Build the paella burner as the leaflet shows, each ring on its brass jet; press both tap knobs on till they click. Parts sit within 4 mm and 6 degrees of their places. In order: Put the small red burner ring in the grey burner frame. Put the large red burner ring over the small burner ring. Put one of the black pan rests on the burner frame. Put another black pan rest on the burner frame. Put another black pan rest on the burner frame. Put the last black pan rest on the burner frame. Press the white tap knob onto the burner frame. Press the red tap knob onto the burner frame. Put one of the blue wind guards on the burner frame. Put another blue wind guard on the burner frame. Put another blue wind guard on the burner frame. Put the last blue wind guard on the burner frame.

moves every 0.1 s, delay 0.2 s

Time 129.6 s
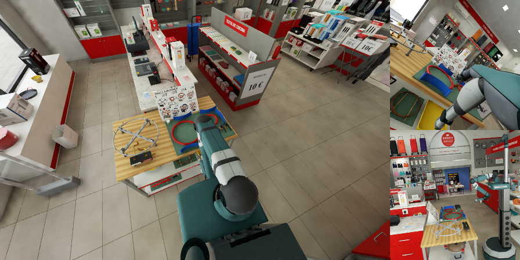C554 R510726337484588544479453586096t515488623i521606624m504606625e510630351 E485554

hold
B504500500
B515500500
B529500500
B541500500
B551500500
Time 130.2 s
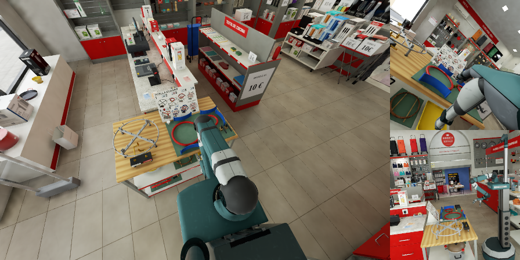C554 R510725338484588544479453586096t515488623i521606624m504606625e510630351 E485554

B558500500
B559500500
B558500500
B553500500
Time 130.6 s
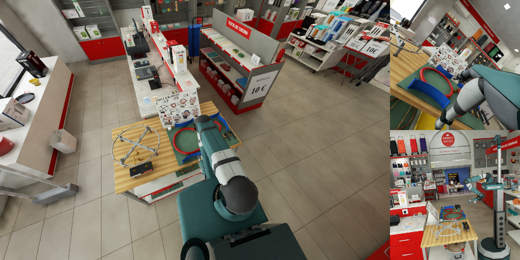C554 R510726337484588544479453586096t515488623i521606624m504606625e510630351 E485554

B544500500
B532500500
B518500500
B506500498
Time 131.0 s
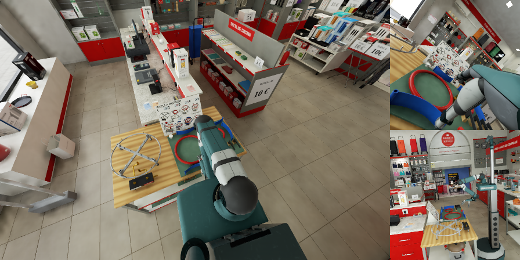C554 R510726337485589544479454586096t515488623i521606624m504606625e511630348 E485554

B500500494
B499500487
B499500479
B500500472
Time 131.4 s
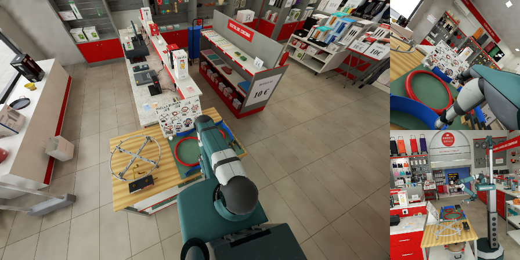C554 R510725338484588544479453586096t515488623i521606624m504606625e510630351 E485554

B500500465
R501500500 B500500458
B500500452
B500500447
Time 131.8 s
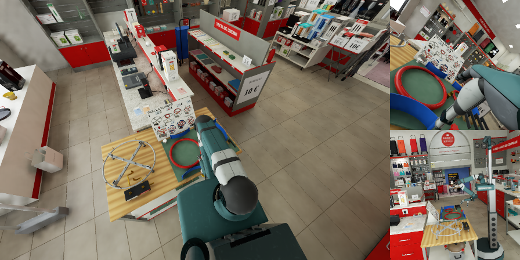C554 R510726337485588544479453586096t515488623i521606624m504606625e509630350 E485554

B500500442
B500500436
B500500431
B500500428
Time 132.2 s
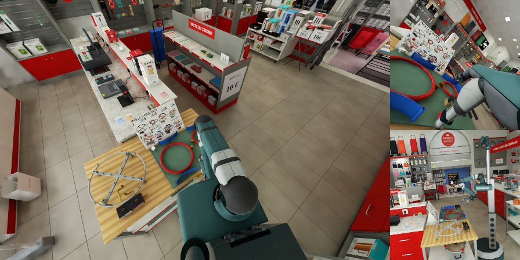C554 R510726337485588544479453586096t515488623i521606624m504606625e508630350 E485554

B500500424
B500500421
B500500419
B500500418
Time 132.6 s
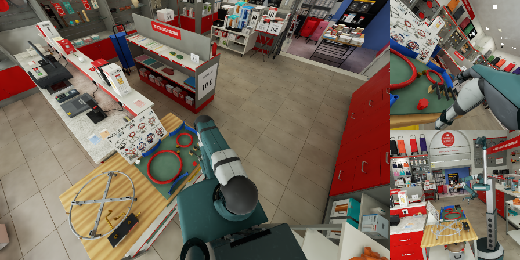C554 R510726337485588544479453586096t515488623i521606624m504606625e508630350 E485554

R501500500 B500500417
B500500416
B500500416
R500500500500500500500 B500500418
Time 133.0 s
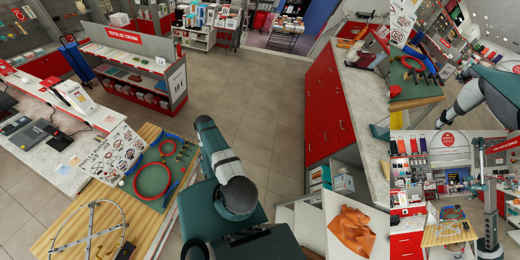C554 R510726337485588544479453586096t515488623i521606624m504606625e508630350 E485554

B500500420
B500500422
B500500426
B500500429
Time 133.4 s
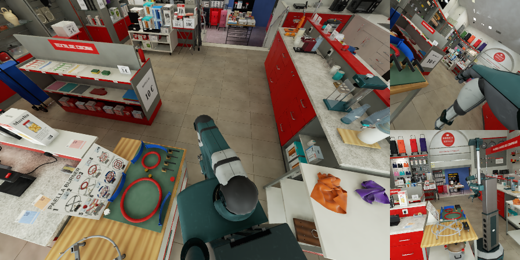C554 R510726337485588544479454586096t515488623i521606624m504606625e508630350 E485554

B500500433
B500500437
B500500443
B500500449
